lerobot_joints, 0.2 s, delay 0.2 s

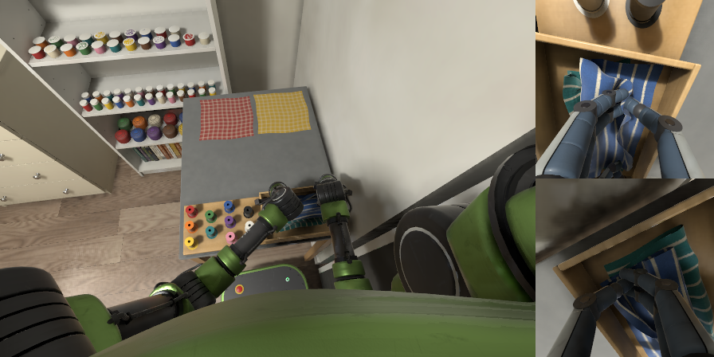R joints 6 -21 109 -18 -50 -157, 387 -285 30, 0 -6 -100, -92 39 -2, 0, tips 0 4 141, 12 2 144, -12 1 144. L joints -55 3 89 -34 -71 -118, 382 -106 44, 0 0 -100, 100 3 0, 0, tips 0 6 145, 12 -3 147, -12 -4 147. Torso joints 703. Base. Camera 92 -12 907, 43 -8 -90, -18 -98 0
{"right_j1.pos": 5.7, "right_j2.pos": -20.8, "right_j3.pos": 109.0, "right_j4.pos": -17.6, "right_j5.pos": -50.2, "right_j6.pos": -157.3, "right_grip.pos": 0, "right_thumb_x.pos": 0.0, "right_thumb_y.pos": 3.9, "right_thumb_z.pos": 141.0, "right_index_x.pos": 11.5, "right_index_y.pos": 1.7, "right_index_z.pos": 144.1, "right_middle_x.pos": -11.5, "right_middle_y.pos": 1.1, "right_middle_z.pos": 143.9, "left_j1.pos": -54.8, "left_j2.pos": 3.2, "left_j3.pos": 89.1, "left_j4.pos": -34.4, "left_j5.pos": -71.1, "left_j6.pos": -117.9, "left_grip.pos": 0, "left_thumb_x.pos": 0.0, "left_thumb_y.pos": 6.5, "left_thumb_z.pos": 145.1, "left_index_x.pos": 11.5, "left_index_y.pos": -3.3, "left_index_z.pos": 147.2, "left_middle_x.pos": -11.5, "left_middle_y.pos": -4.4, "left_middle_z.pos": 146.7, "t1.pos": 702.7, "forward.pos": 0.0, "left.pos": 0.0, "turn_left.pos": 0.0}

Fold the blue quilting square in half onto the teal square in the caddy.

{"right_j1.pos": 5.7, "right_j2.pos": -20.7, "right_j3.pos": 108.7, "right_j4.pos": -17.7, "right_j5.pos": -50.1, "right_j6.pos": -157.2, "right_grip.pos": 0, "right_thumb_x.pos": 0.0, "right_thumb_y.pos": 25.1, "right_thumb_z.pos": 125.8, "right_index_x.pos": 11.5, "right_index_y.pos": -17.0, "right_index_z.pos": 133.0, "right_middle_x.pos": -11.5, "right_middle_y.pos": -17.6, "right_middle_z.pos": 133.0, "left_j1.pos": -54.7, "left_j2.pos": 3.6, "left_j3.pos": 89.2, "left_j4.pos": -36.5, "left_j5.pos": -75.0, "left_j6.pos": -112.8, "left_grip.pos": 0, "left_thumb_x.pos": 0.0, "left_thumb_y.pos": -24.9, "left_thumb_z.pos": 124.6, "left_index_x.pos": 11.5, "left_index_y.pos": 23.6, "left_index_z.pos": 131.0, "left_middle_x.pos": -11.5, "left_middle_y.pos": 20.7, "left_middle_z.pos": 131.2, "t1.pos": 702.6, "forward.pos": 0.0, "left.pos": 0.1, "turn_left.pos": 0.0}
